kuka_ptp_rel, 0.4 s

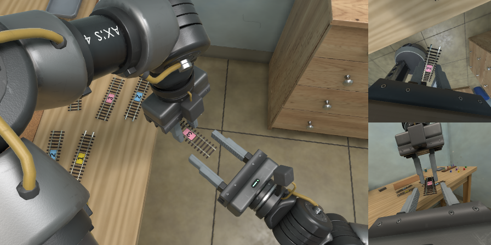R joints 48 -15 -93 85 25 -31 -139, 438 350 874, 50 87 0, 87 -50 0, 54. L joints -43 135 25 107 -50 33 23, 465 397 886, -10 -18 -98, 87 -50 0, 29. Torso joints 601. Camera 215 351 1445, 42 8 -90, 21 -98 1

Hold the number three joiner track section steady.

R: PTP_REL {A1 -0.01, A2 0.00, A3 -0.04, A4 0.16, A5 0.09, A6 -0.11, A7 -0.10}
R: GRIP(16.3)
L: PTP_REL {A1 0.04, A2 0.07, A3 0.11, A4 0.19, A5 0.04, A6 -0.06, A7 0.27}
L: GRIP(15.8)
